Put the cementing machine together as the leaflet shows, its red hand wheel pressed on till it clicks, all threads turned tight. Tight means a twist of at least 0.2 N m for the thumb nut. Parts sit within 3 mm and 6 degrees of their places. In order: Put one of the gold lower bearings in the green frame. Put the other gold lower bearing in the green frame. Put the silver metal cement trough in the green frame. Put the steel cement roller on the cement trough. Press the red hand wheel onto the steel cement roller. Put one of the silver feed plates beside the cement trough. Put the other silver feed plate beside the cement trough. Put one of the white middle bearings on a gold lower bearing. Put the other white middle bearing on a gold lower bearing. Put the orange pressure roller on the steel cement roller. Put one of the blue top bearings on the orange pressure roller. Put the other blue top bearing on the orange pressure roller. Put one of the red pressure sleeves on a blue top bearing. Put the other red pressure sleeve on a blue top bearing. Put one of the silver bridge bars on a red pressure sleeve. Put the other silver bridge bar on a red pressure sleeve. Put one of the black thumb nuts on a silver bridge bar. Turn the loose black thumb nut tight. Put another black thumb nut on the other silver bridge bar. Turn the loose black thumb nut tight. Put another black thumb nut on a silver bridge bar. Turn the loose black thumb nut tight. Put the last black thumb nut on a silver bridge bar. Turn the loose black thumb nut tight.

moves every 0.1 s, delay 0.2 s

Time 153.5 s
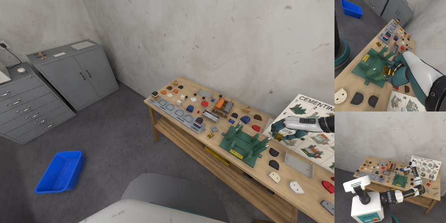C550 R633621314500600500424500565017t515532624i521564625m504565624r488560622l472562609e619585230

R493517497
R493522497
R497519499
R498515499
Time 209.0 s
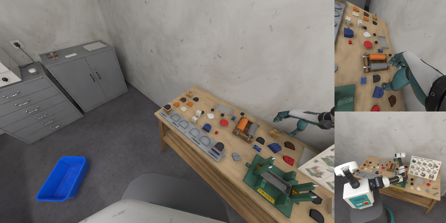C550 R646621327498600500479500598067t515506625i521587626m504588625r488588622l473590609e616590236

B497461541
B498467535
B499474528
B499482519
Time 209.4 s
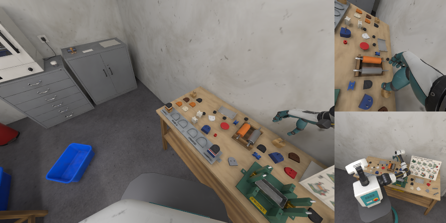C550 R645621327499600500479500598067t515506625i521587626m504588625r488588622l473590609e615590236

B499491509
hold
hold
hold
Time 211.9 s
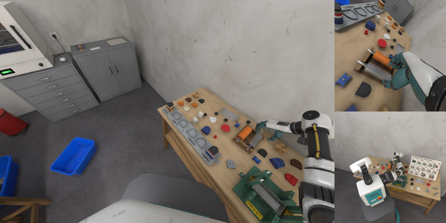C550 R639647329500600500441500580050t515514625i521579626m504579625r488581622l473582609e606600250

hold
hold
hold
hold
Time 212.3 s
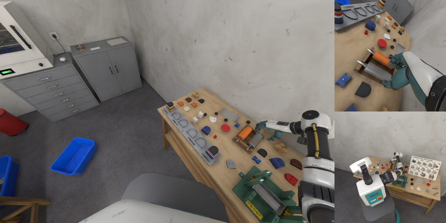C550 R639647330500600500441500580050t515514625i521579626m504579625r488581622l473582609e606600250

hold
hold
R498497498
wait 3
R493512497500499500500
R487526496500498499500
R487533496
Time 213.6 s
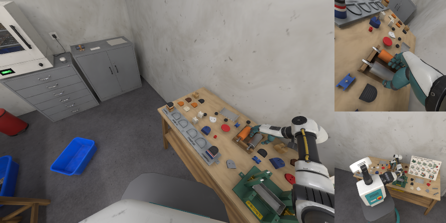C550 R636659328501600500439501579050t515514625i521579626m504579625r488581622l473582609e602605250

Rm500502501
Rm500504501
hold
Rm500505501
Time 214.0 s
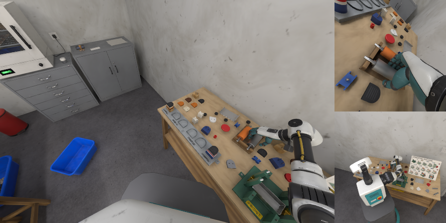C550 R636662328501600500439500579049t515514625i521579626m504577625r488581622l473582609e602605250

hold
Rm500506501
hold
hold
Rt500512500i500488500m500489500r500488500l500490500
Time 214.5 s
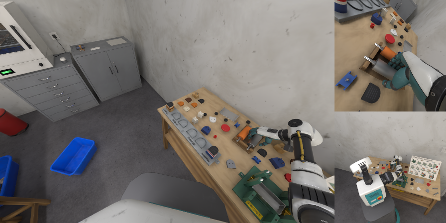C550 R636662328501600500439500579049t515514625i521579626m504577625r488581622l473582609e602605250

Rm500488500
Rt500512500i500487500m500487500r500487500l500490500
R499498499500500500500t500501499i500498499m500499499r500499499l500493500
Rt501519495i499492497m500497497r500497499
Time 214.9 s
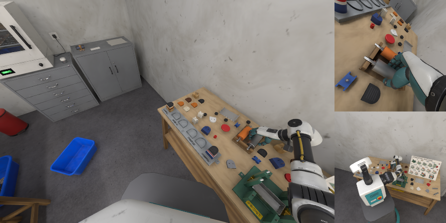C550 R636662328501600500439500579036t515520625i521571626m504571626r488571622l473573610e602605250

Rt503535488i499485495m500493496r500495498
Rt504544482i499477493m500488496r500495499
Ri499477493r500494498
Ri499476492m501486496l500499500
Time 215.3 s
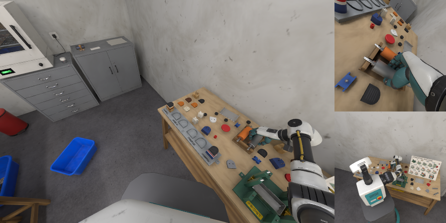C550 R636663328500600500439500579034t515522624i521571625m504571625r487571622l473568610e602605250

Ri499475492
hold
Rr501494499
hold
R499496500
R499488500
R499476499
R499460499
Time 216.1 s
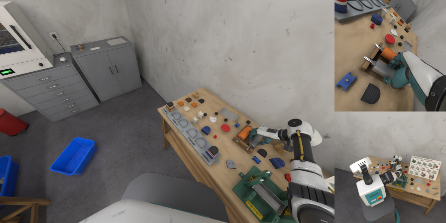C550 R636662328500600500439500579033t516523624i520571625m504571626r487571622l473567610e602605250

R499449499
R499445499500505500500
R499446500500511500500
R499451500500516500500
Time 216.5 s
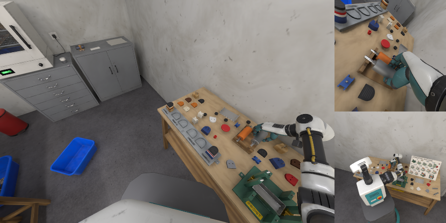C550 R636646328501600500441500580033t516523624i520571625m504571626r487570622l473567610e606601245

R499453501500519500500
R499455500500520501500
R499455501501520501500
R500455501501521500500t502542482
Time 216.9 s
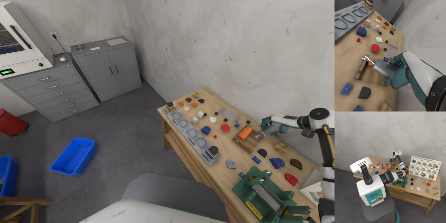C550 R636629329500600500461500592033t517523624i520571625m504571626r488570622l473567610e612596238

R500458501500520500500
R499471500500513500500
R498485500500506500500
R499495499
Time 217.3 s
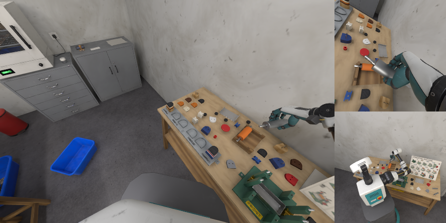C550 R636615329500600500484500599033t516523624i520571625m504571626r488570622l473567610e615592235

hold
Rt501542482
B501503496
B504512485
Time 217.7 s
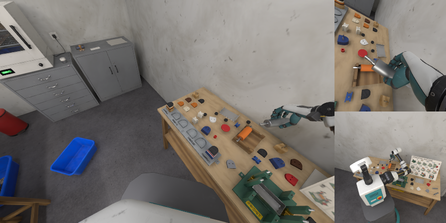C550 R636615329500600500486500599033t516523624i520571625m504571626r487570622l473567610e615591234

B509525468
B514538453
B517547441
B520553433
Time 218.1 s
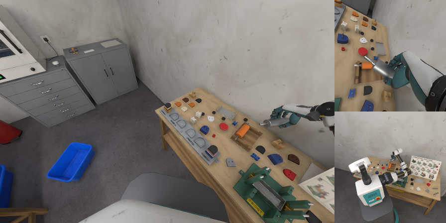C550 R634615330500600500485500599033t516523624i520571625m504571626r487570622l473567610e613592236

B522556428
B521554431
B519550436
B516541448
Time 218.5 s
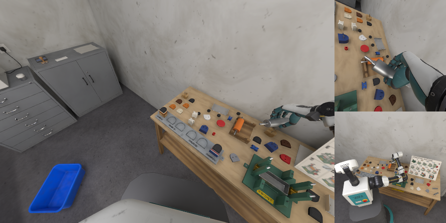C550 R636614329500600500485500599033t516523624i520571625m504571626r487570622l473567610e616592235

B511530462
B506516479
B501508489
B499512485
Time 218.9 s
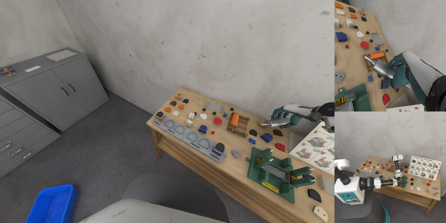C550 R638614329500600500485500599033t516523624i520571625m504571626r487570622l473567610e618591233

Rt501541482r500494498 B498525470
B498538454
B498549441
B499555433
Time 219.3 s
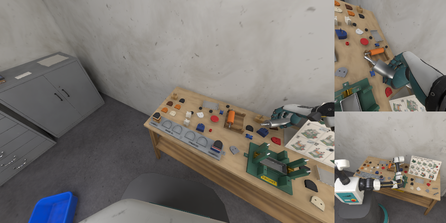C550 R634615329500600500485500599033t515523624i520571625m504571626r487571622l473567610e612591234

B499557430
B499556432
R505500500 B499551437
B499541448
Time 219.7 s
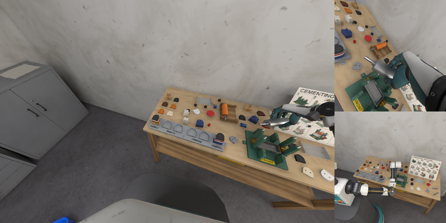C550 R636614330500600500485500599033t515523624i520571625m504571626r487571622l473567610e616592235

B499531462
B499518479
hold
hold
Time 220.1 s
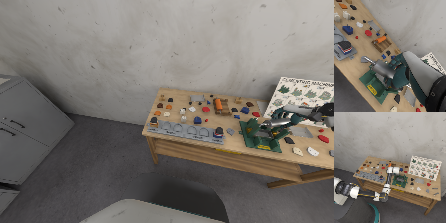C550 R638614329500600500485500599033t515523624i520571625m504571626r487571622l473567610e618591234

hold
hold
hold
hold
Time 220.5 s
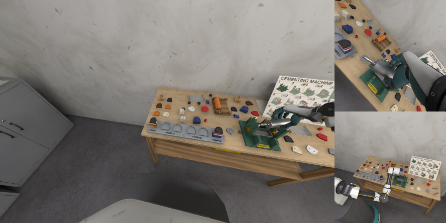C550 R636615329500600500485500599033t515523624i520571625m504571626r487571622l473567610e614591234

hold
hold
hold
hold
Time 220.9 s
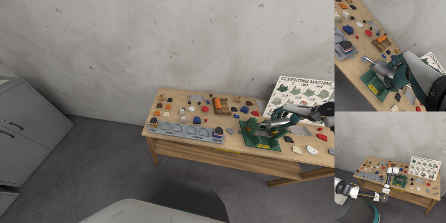C550 R636614329500600500485500599033t515523624i520571625m504571626r487571622l473567610e616591234

hold
R511503510500508500500
R524511520500515500500
R532517528500520500500t500541482i501476492m500487495r501494499
